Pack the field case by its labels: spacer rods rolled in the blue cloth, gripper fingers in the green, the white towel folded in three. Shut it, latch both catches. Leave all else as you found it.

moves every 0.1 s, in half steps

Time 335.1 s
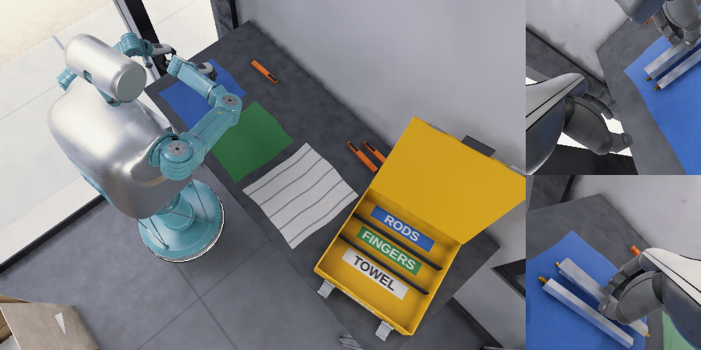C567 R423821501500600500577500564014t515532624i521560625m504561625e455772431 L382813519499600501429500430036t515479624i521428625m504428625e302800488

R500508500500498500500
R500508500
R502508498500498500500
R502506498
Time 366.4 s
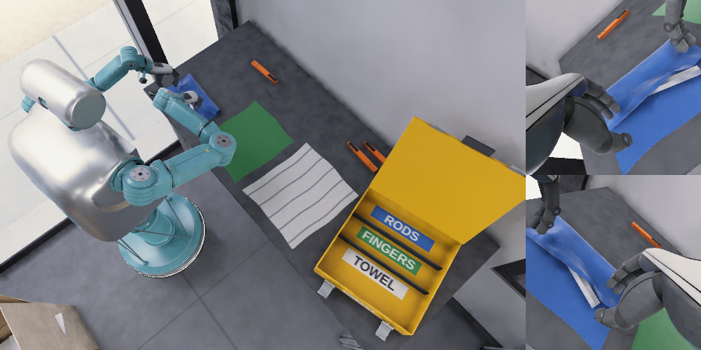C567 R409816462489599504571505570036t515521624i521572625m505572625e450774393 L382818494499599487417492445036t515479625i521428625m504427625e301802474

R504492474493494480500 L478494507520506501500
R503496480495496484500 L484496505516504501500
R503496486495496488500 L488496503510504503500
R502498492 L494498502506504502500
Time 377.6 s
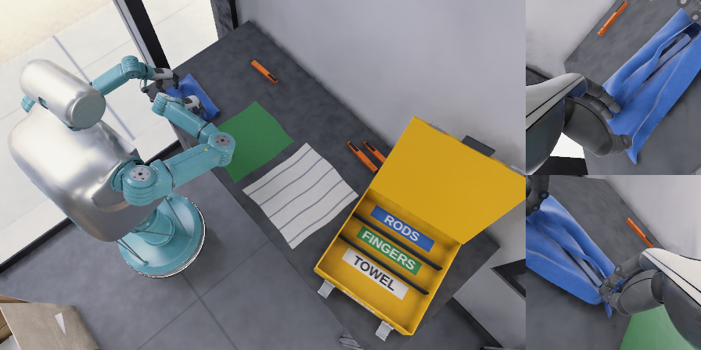C567 R412821459500600499572500569000t516548621i527552624m504553624e449775394 L382825496498600498417497444038t514480624i522427626m504428625e296804471

L500508494500498500500
L500506494t501499500i500501500
L500504496t501499500
hold
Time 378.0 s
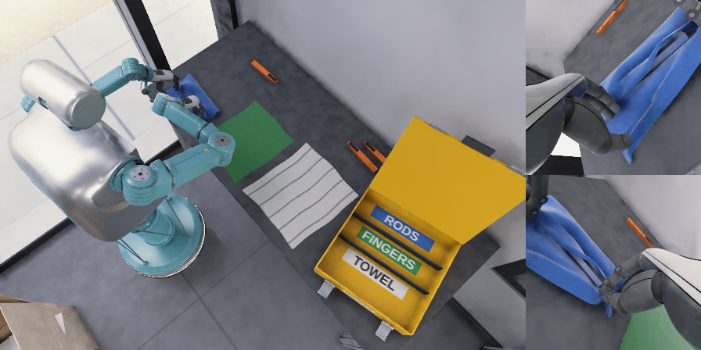C567 R412821459500600499572500569000t516548621i527552624m504553624e449775394 L382826495498600498417497444037t515479624i522427626m504428625e296804470

hold
L500506498500500502500
L500510498
L500510500
L500510500
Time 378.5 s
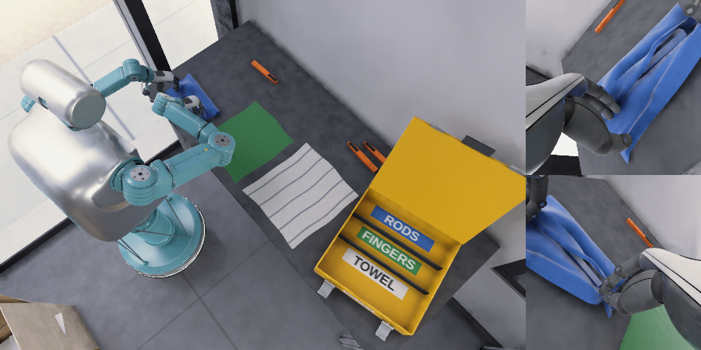C567 R412821459500600499572500569000t516548621i527552624m504553624e449775394 L382828494497600498418496444036t515479624i522427626m504428625e296805469

L500510500
L500510500
hold
hold
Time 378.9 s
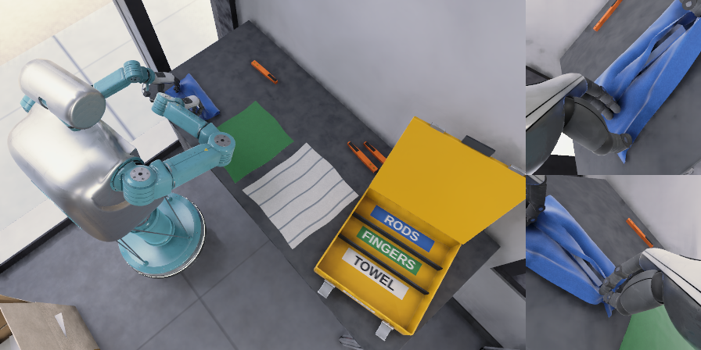C567 R412821459500600499572500569000t516548621i527552624m504553624e449775394 L382830494497600498418497444036t515479624i522427626m504428625e296805469

hold
L500502500
L500504500
L500506500
Li499500500
L498508500
hold
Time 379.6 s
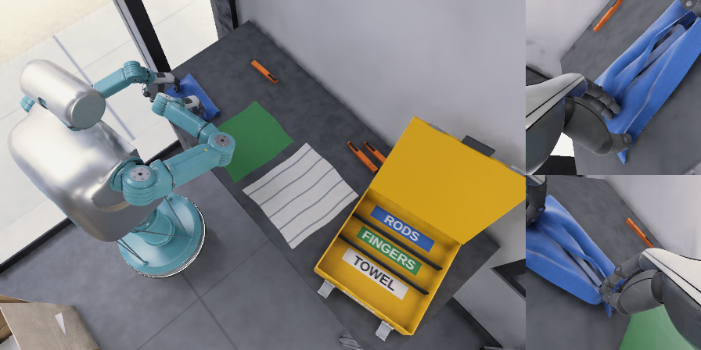C567 R412821459500600499572500569000t516548621i527552624m504553624e449775394 L382830494498600499417497444036t515479624i521428625m504428625e295805468

Lm500499500
L498506500498498502500
Li500499500
hold
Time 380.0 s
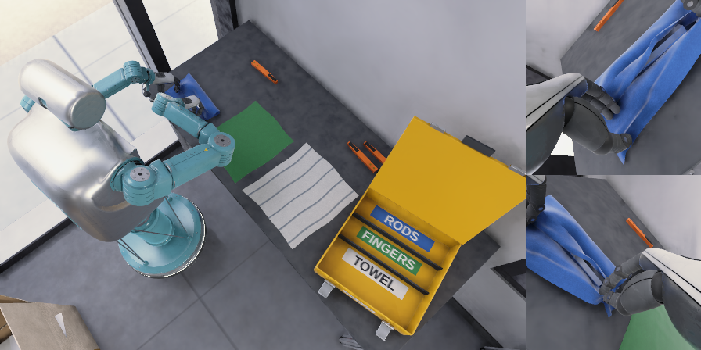C567 R412821459500600499572500569000t516548621i527552624m504553624e449775394 L382830494498600498418497443036t515479624i521428625m504428625e295805468

hold
L500508500t500496500i500504500m500504500
hold
L500506500t500496500i500504500m500504500
L500506500t500497500i500504500m500504500
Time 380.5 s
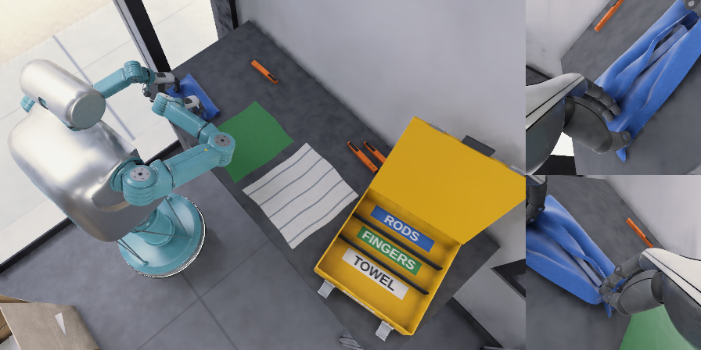C567 R412821459500600499572500569000t516548621i527552624m504553624e449775394 L382830495498600498418497443029t515475624i521431625m504432625e296805468

L500508500t500497500i500504500m500504500
L500508500t500497500i500504500m500504500
L500508500t500497500i500504500m500505500
L500508502t500496500i500504500
